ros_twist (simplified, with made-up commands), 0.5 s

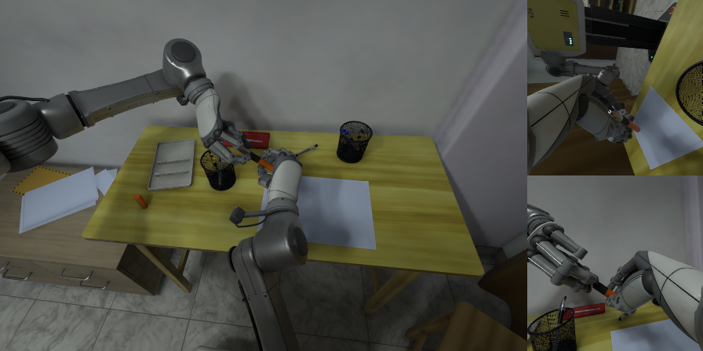R 608 -110 157, 70 50 -51, 71 -43 56, 9, tips 16 33 135, 25 59 135, 5 59 134, -12 69 132. L 607 -63 191, 4 -73 -68, 100 4 2, 26, tips 15 -30 135, 25 -72 135, 7 -72 136, -11 -44 71. Base. Camera 199 -199 627, 61 14 -78, 16 -99 -6

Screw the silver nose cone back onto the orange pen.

right_twist: {linear: {x: 0.000, y: 0.001, z: 0.000}, angular: {x: 0.00, y: 0.00, z: 0.00}}
right_gripper: {position: 0.000}
right_thumb: {thumb_x: 0.000, thumb_y: 0.000, thumb_z: 0.000}
right_index: {index_x: 0.000, index_y: 0.000, index_z: 0.000}
right_middle: {middle_x: 0.000, middle_y: 0.000, middle_z: 0.000}
right_ring: {ring_x: 0.000, ring_y: 0.000, ring_z: 0.000}
left_twist: {linear: {x: -0.002, y: 0.001, z: 0.000}, angular: {x: -0.08, y: 1.40, z: 1.30}}
left_gripper: {position: 0.026}
left_thumb: {thumb_x: 0.000, thumb_y: 0.000, thumb_z: 0.000}
left_index: {index_x: 0.000, index_y: 0.000, index_z: 0.000}
left_middle: {middle_x: 0.000, middle_y: 0.000, middle_z: 0.000}
left_ring: {ring_x: 0.000, ring_y: 0.000, ring_z: 0.000}
cmd_vel: {linear: {x: 0.000, y: 0.000}, angular: {z: 0.000}}
